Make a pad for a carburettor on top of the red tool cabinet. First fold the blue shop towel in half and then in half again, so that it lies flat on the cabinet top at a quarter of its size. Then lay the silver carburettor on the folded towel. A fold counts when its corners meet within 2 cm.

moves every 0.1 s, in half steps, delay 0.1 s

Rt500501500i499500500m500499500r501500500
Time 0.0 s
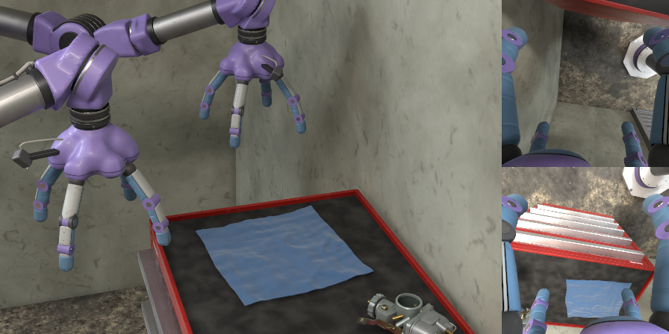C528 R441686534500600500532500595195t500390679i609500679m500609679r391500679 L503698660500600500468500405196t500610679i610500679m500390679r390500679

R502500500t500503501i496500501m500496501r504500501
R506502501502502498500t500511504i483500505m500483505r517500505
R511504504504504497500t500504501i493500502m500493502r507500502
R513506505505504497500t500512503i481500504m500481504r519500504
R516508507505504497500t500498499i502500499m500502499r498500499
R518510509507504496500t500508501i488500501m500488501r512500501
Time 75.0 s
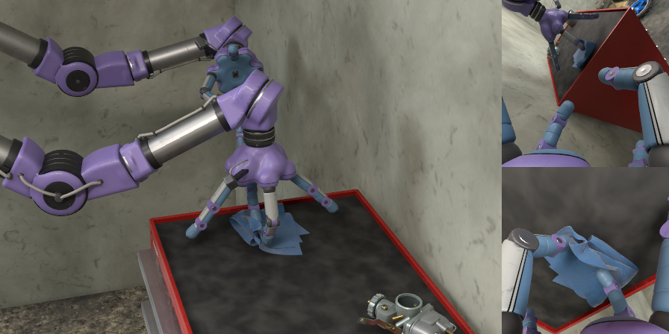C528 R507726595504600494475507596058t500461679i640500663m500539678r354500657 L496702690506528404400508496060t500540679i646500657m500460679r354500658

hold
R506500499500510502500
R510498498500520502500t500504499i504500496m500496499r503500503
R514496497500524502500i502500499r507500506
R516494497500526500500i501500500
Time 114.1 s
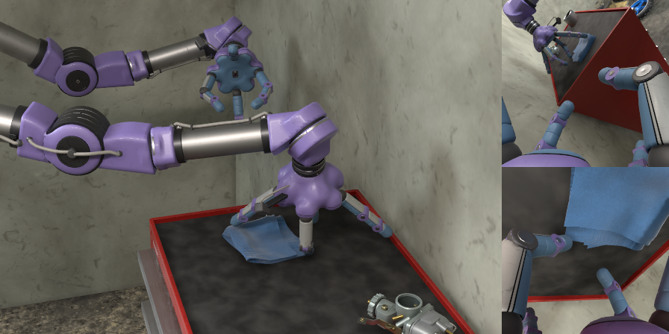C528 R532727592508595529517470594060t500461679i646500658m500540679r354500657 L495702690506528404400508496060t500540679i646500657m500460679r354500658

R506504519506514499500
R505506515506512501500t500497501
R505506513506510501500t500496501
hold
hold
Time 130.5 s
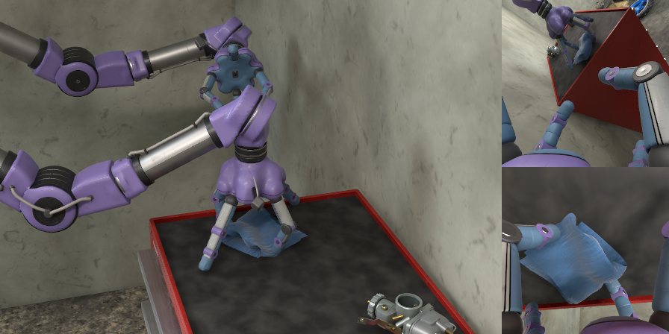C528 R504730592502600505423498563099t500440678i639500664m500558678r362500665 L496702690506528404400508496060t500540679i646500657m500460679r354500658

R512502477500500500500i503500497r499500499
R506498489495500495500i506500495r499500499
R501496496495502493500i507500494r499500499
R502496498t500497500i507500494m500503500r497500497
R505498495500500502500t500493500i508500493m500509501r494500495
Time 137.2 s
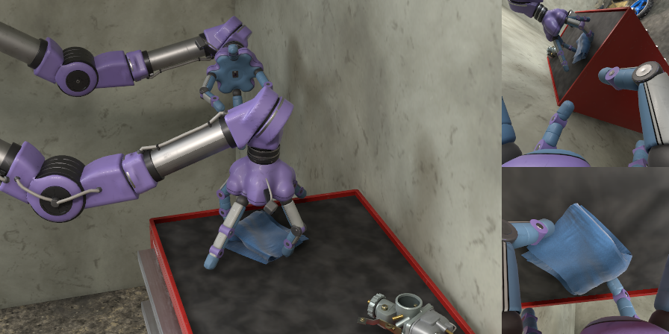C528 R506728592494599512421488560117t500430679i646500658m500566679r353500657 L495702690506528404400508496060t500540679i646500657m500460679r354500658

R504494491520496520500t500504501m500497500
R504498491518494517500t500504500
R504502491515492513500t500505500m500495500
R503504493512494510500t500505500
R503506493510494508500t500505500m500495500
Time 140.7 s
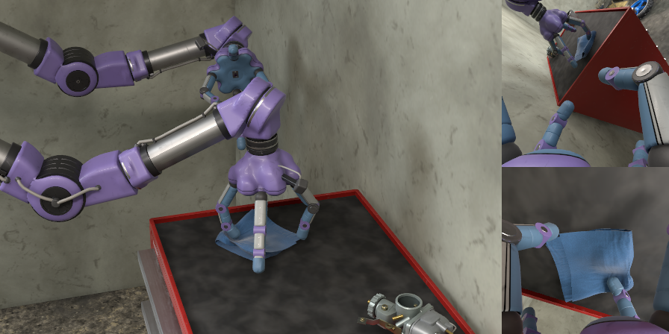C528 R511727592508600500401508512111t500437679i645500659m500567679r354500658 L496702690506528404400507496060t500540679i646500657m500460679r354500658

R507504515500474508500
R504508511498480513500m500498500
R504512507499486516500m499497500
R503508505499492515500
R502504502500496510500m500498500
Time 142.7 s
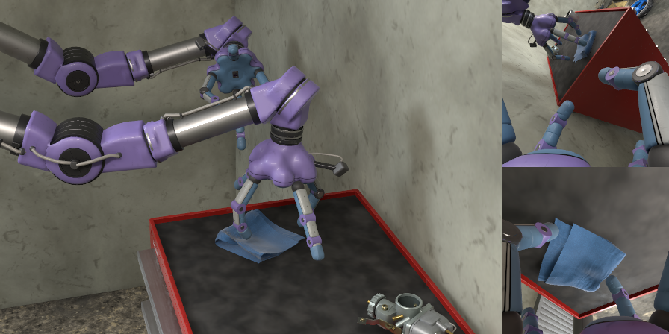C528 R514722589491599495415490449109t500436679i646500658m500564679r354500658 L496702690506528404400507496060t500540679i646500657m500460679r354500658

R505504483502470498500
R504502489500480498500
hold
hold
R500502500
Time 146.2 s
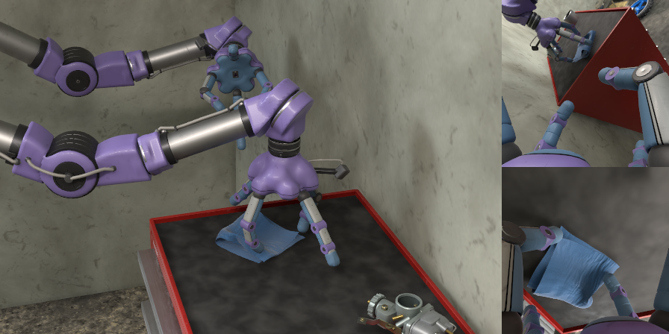C528 R517726589500600500423500436096t500442679i642500661m500558679r358500661 L496702690506528404400507496060t500540679i646500657m500460679r354500658

R503496504505500493500m500504500
hold
Rr497500497
hold
hold
R500496500500500502500r497500497
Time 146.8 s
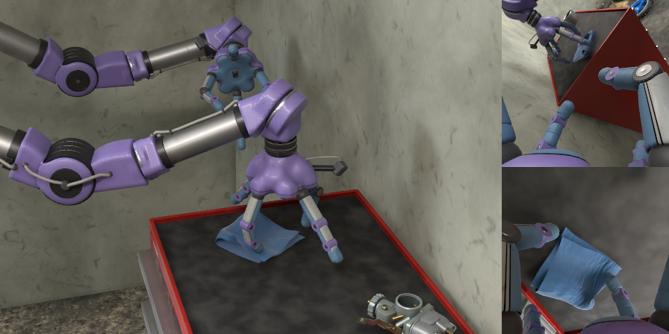C528 R518726590504600503423505436106t500437678i645500658m500563679r359500662 L496702690506528404400507496060t500540679i646500657m500460679r354500658

R500490498
R498488498498500502500r497500497
R498488498496500503500r497500497
R500486500r494500494
R500486500498500502500
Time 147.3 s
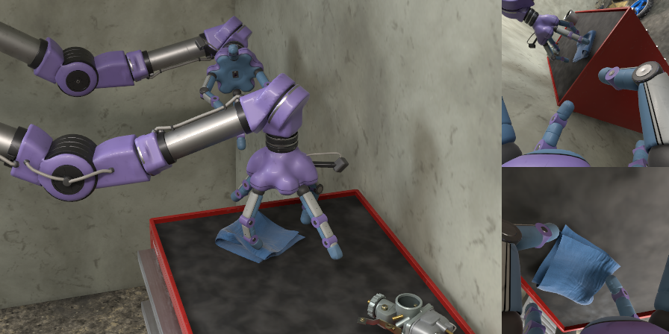C528 R517723590502600501423503436106t500437678i645500658m500563679r361500664 L496702690506528404400507496060t500540679i646500657m500460679r354500658

R500486500498500502500
R500486500498500502500
R500490500498500502500
hold
R500498500
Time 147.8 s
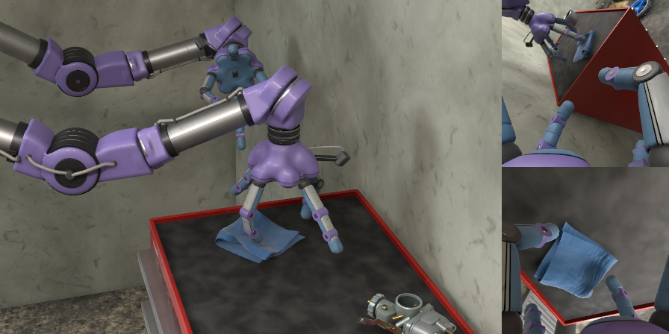C528 R517720589500600500423500436106t500437678i645500658m500563679r360500663 L496702690506528404400507496060t500540679i646500657m500460679r354500658

hold
hold
R504478491501510496500
R507458482504518491500
R507446476505522487500
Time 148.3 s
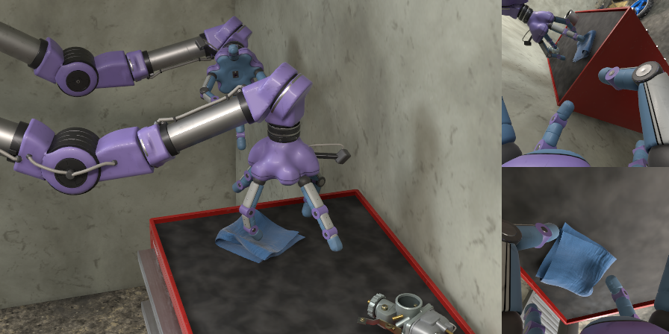C528 R518716588504600501419504441106t500437678i645500658m500563679r360500663 L496702690506528404400507496060t500540679i646500657m500460679r354500658

R508450478504520489500
R505468487503514493500
hold
R500500500r494500495
hold
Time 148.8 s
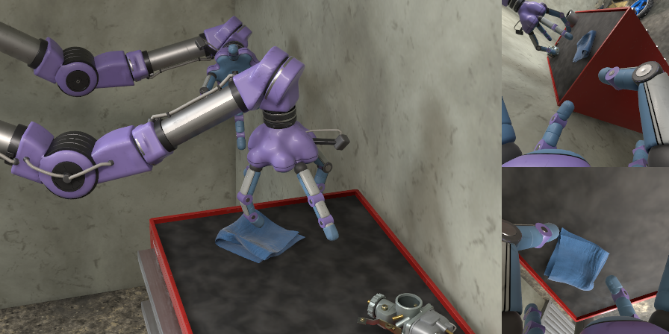C528 R519709585509600503414509450106t500437678i645500658m500563679r360500663 L496702690506528404400507496060t500540679i646500657m500460679r354500658

Rr497500497
Rt500498501i499500501m500503501r501500500
Rt500486503i491500507m500514503r510500507
Rt500473504i478500515m500530503r521500514
Rt500464501i469500518m500538500r528500517
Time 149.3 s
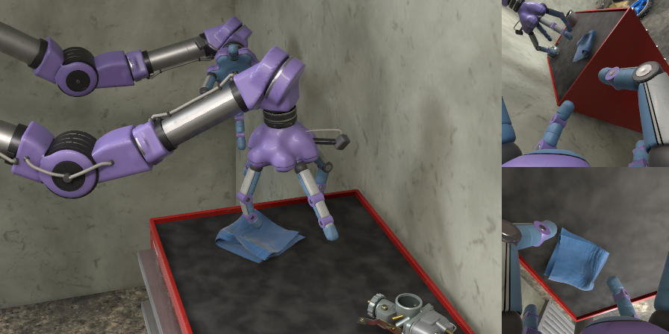C528 R519709585509600503414509450122t500429681i641500662m500571681r361500663 L496702690506528404400507496060t500540679i646500657m500460679r354500658

Rt500468497i473500514m500531497r525500513
Rm500520496r516500507
Rt500490498
Rt500496499
Rm500502500
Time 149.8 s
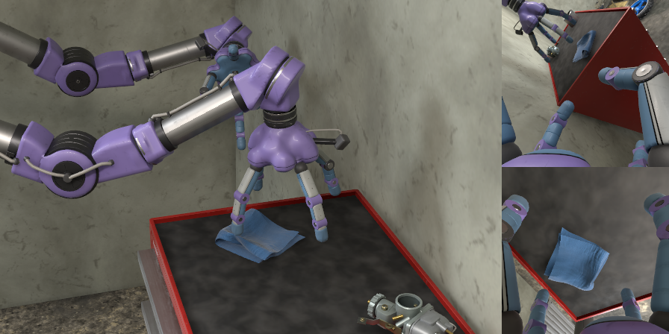C528 R519709585509600503414509450195t500391679i611500678m500609679r390500679 L496702690506528404400507496060t500540679i646500657m500460679r354500658

Rt500501500i498500500m500498500r502500500
R505498495502508498500t500513500i487500500m500487500r513500500
R512496489505522493500
R517496484506532489500t500510500i488500500m500488500r512500500
R519496484505536487500t500506500i489500500m500488500r511500500
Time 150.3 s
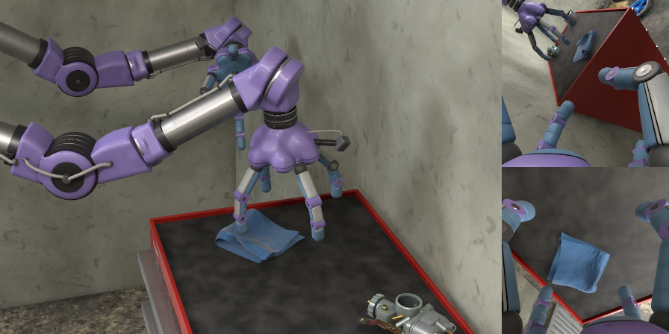C528 R522708583514599504409514462174t500403679i597500679m500596679r403500679 L496702690506528404400507496060t500540679i646500657m500460679r354500658

R521494482503536485500t500505500i488500500m500488500r512500500
R522494477503534485500t500505500i488500500m500488500r512500500
R525496474505534485500t500507500i488500500m500488500r512500500
R527496474505534483500t500508500i488500500m500488500r512500500
R528496476502534481500t500509500i488500500m500488500r512500500
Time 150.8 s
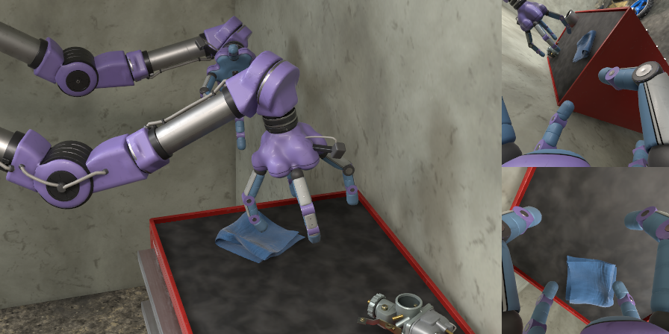C528 R528707578526596501404526490149t500411679i581500679m500580679r419500679 L496702690506528404400507496060t500540679i646500657m500460679r354500658

R527498474502534481500t500509500i488500500m500488500r512500500
R527498472502534481500t500509500i488500500m500489500r512500500
R529500470502534481500t500510500i495500500m500495500r505500500
R529500470502534481500t500510500i495500500m500496500r505500500
R529502470502534481500t500511500
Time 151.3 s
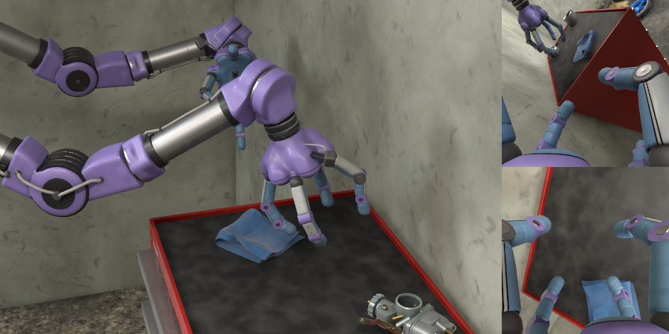C528 R536706570541591493411541520120t500426679i566500679m500566679r434500679 L496702690506528404400507496060t500540679i646500657m500460679r354500658

R529502470500532482500t500500499m500497500
R526502468500532480500t500506499i487500498m500487498r513500498
R526504468502534479500i499500500m500499500r501500500
R526504466502534479500t500509500i492500499m500492499r509500499
R526504466502532479500t500502501i506500501m500506501r494500501
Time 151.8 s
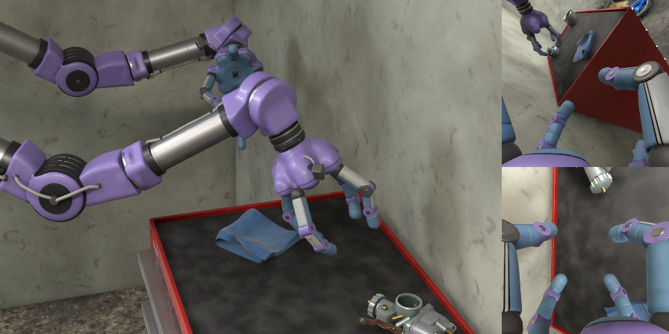C528 R543706561552583481430554546103t500436678i559500678m500558678r441500678 L496702690506528404400508496060t500540679i646500657m500460679r354500658

R524506467502532479500
R522508465502532479500
R520508465500532480500
R517508464500532480500
R515506464502532479500
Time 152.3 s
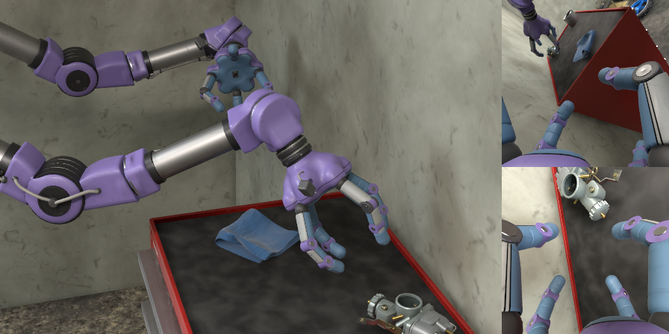C528 R549708551558574466457564564107t500437679i563500679m500563679r437500679 L496702690506528404400507496060t500540679i646500657m500460679r354500658

R513506463504532477500
R511508463504532477500
R509508464504530477500
R507508466504530477500
R504508467505530476500
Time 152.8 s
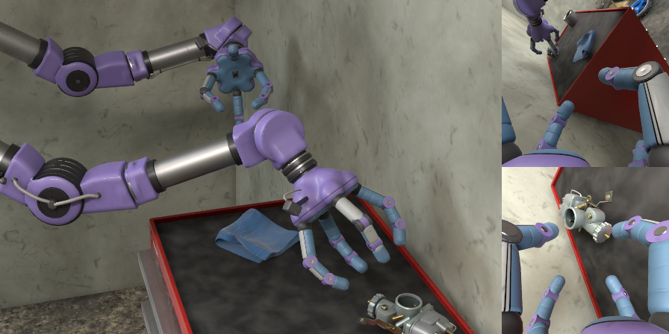C528 R552709541560564451490566574107t500437679i563500679m500563679r437500679 L496702690506528404400507496060t500540679i646500657m500460679r354500658

R504512469507528474500
R502510471507524476500
R501510475510520478500
R501506485507514484500
R501504494
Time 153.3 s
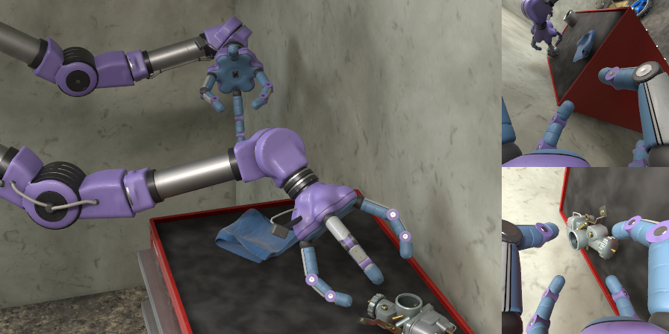C528 R553711533560555442520559578107t500437679i563500679m500563679r437500679 L496702690506528404400507496060t500540679i646500657m500460679r354500658

hold
hold
R502502498
R512516487
R524530477
R527534474
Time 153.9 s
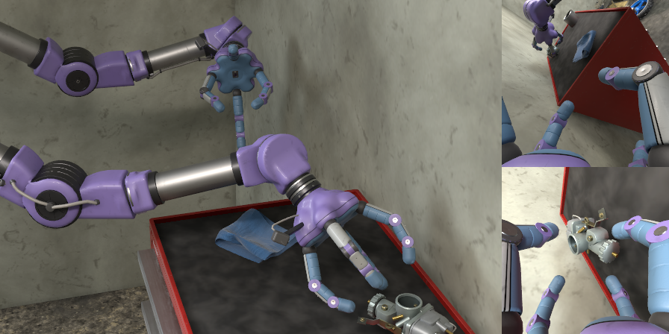C528 R555714531560554441522559578107t500437679i563500679m500563679r437500679 L496702690506528404400508496060t500540679i646500657m500460679r354500658

R526528476
R522520479
R520516480
R517512482
R514510487
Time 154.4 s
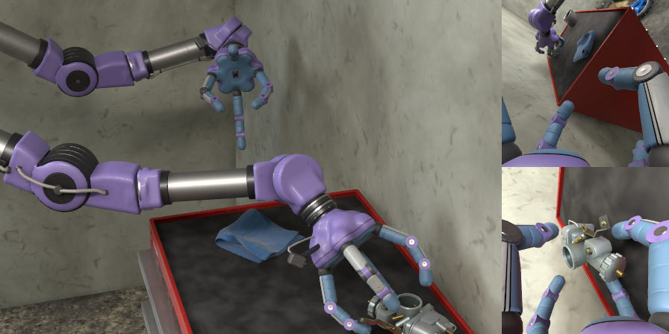C528 R561720525560554441522559578107t500437679i563500679m500563679r437500679 L496702690506528404400507496060t500540679i646500657m500460679r354500658

R509506494
hold
hold
hold
Rt500506500i495500500m500495500r505500500
hold
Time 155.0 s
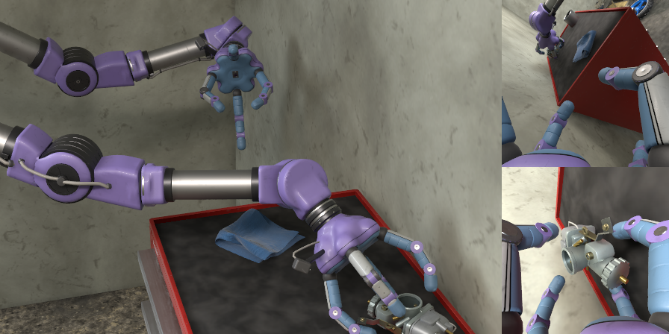C528 R562721524560554442522559578107t500437679i563500679m500563679r437500679 L496702690506528404400507496060t500540679i646500657m500460679r354500658

Rt500506500i495500500m500495500r505500500
Rt500506500i495500500m500495500r505500500
Rt500506500i495500500m500495500r505500500
Rt500506500i495500500m500495500r505500500
Rt500506500i495500500m500495500r505500500
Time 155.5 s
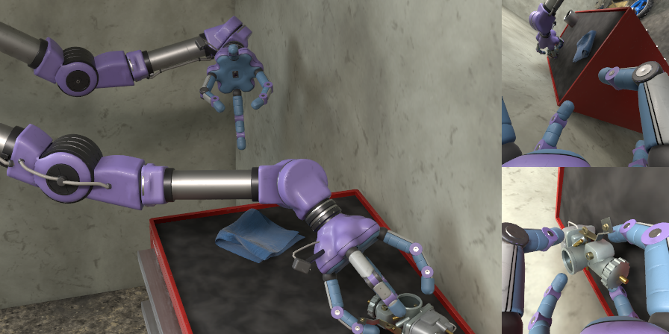C528 R562721524560554442522559578089t500447679i556500679m500555679r444500679 L496702690506528404400507496060t500540679i646500657m500460679r354500658

Rt500506500i495500500m500495500r505500500
Rt500506500i495500500m500495500r505500500
Rt500506500i499500500m500495500r505500500
Rt500506500m500495500r505500500
Rt500506500m500495500r505500500
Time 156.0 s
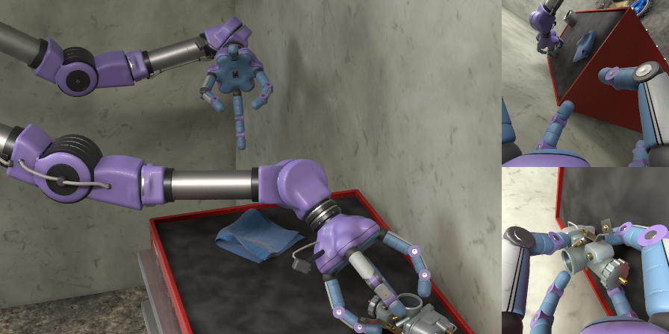C528 R562721524560554442522559578072t500456679i551500679m500548679r452500679 L496702690506528404400507496060t500540679i646500657m500460679r354500658

Rt500506500m500495500r505500500
Rt500506500m500495500r505500500
Rt500503500m500495500r505500500
R500500500t500501499m500495500r501500500
Rm500495500
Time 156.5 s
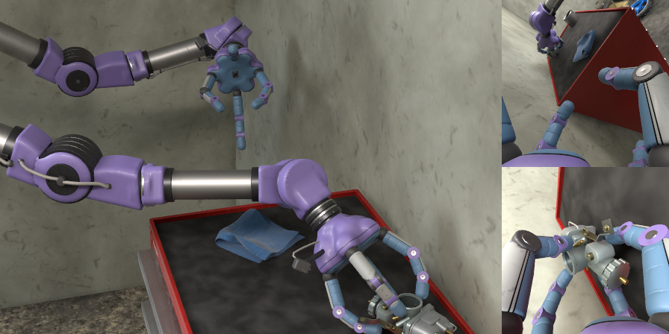C528 R562721524560554441522559578059t500463680i552500679m500541679r457500680 L496702690506528404400507496060t500540679i646500657m500460679r354500658

Rm500495500
Rm500495500
Rm500498500
Rt500509496i486500496m500488495r514500495
Rt500518492i474500491m500476488r527500489
Rt500524488i465500486m501468482r535499483
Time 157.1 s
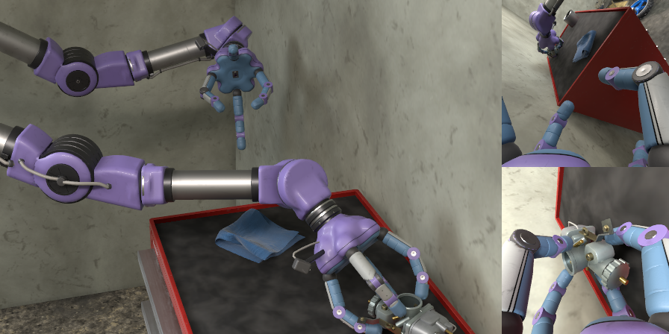C528 R562721524560555442522559578052t500463678i550500679m499535679r458501679 L496702690506528404400507496060t500540679i646500657m500460679r354500658

Rm502470484r532496485
Rt500519491i470505488m505474487r531492485
Ri487501495m504486493r520485490
Ri488502495r519483490
Rm505487494r519482490
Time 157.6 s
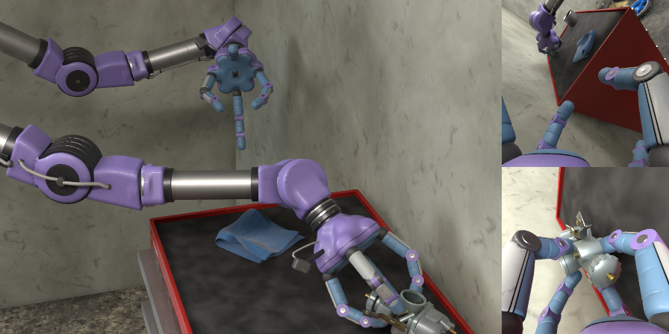C528 R562721524560554441522559578036t500467677i534499674m497522673r469509675 L496702690506528404400507496060t500540679i646500657m500460679r354500658

hold
R500500500t500520490m505488494r520480490
R498490500
R496480501r520478489
R493464505i488502495m506489495r520477488
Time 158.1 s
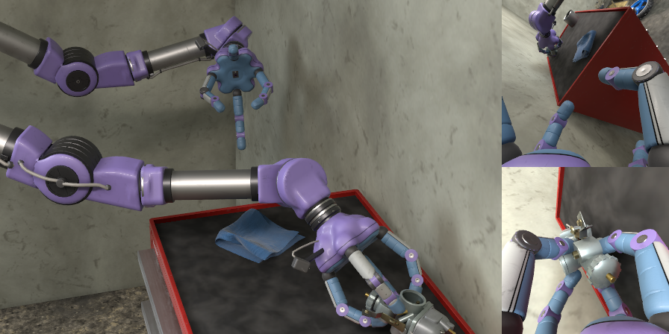C528 R562720524560555442522559578036t500467677i534500674m497522673r469508676 L496702690506528404400507496060t500540679i646500657m500460679r354500658

R486452511
R477444517t499521489m506491496r520476487
R471450518
R480468512
R493488505
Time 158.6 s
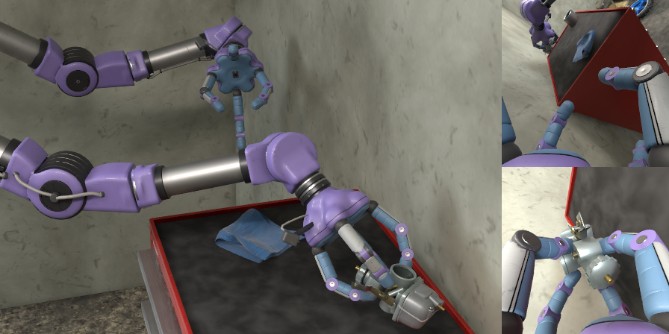C528 R557709528560555442522559578036t500466677i534500674m497522673r469508676 L496702690506528404400507496060t500540679i646500657m500460679r354500658

Rt499522489i490501496m507492496r521476487
hold
hold
Rt499522488
R498496502
R488496513500492498500t499522488m508493497
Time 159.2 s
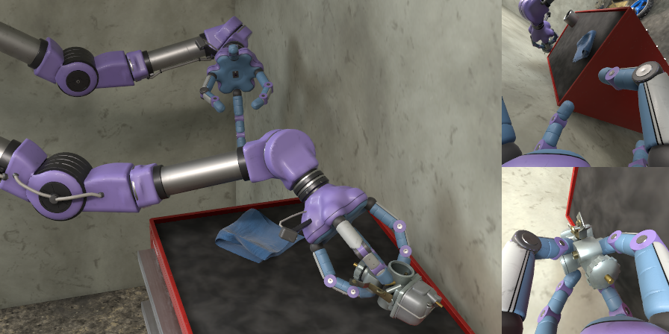C528 R557708528560555442522559578036t500466677i534500674m497522673r469508676 L496702690506528404400507496060t500540679i646500657m500460679r354500658

R476498525500484498500t499523488i490500496
R467498531500478500500t499523488
R465496538502476500500t499523487i491500496
R462496544502472500500t499523487
R458498547502470500500t499523487
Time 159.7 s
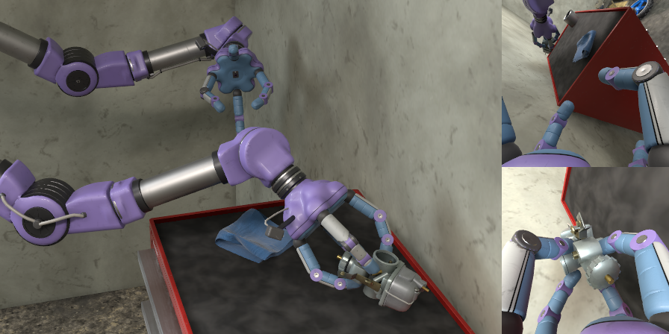C528 R550708536569555453509558581037t500467677i534500674m498523674r469508676 L496702690506528404400507496060t500540679i646500657m500460679r354500658

R455496548502466500500t499523488i491500497
R451496553502464500500t499523488
R450496555502462500500t499523487r522476486
R450496557502462502500t498523487
R449496559504462501500t498523487
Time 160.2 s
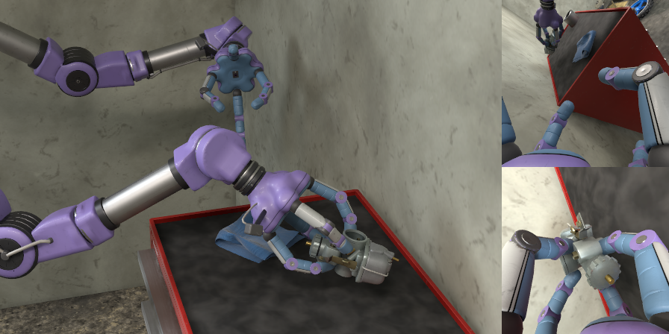C528 R539708550580556477484557581037t500467677i534500674m498523674r469508676 L496702690506528404400507496060t500540679i646500657m500460679r354500658

R447496562504460499500t498523487i492499497m507493497
R445496562504460499500t498523487
R445496562504460501500t498523487
R447496562502462502500t498523487
R449496561502462500500t498523487r522477486
